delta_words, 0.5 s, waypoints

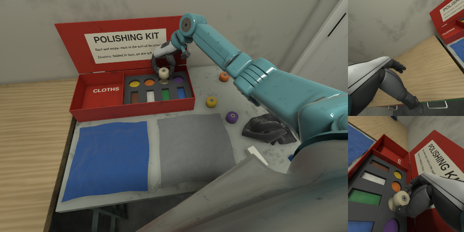R -43 469 566, 0 100 0, -96 0 29, 38, tips 15 19 124, 21 73 125, 4 71 125. L -537 192 -73, 0 100 0, 52 0 -85, 96, tips 15 12 123, 21 -106 124, 4 -106 125. Base. Head -31 54. Camera 1390, 0 81 58, 100 0 0

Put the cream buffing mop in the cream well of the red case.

R down 24 away 3 tipaway 0 close 15t501514498i500491498m500496499 L right 0 B500500500 E501500
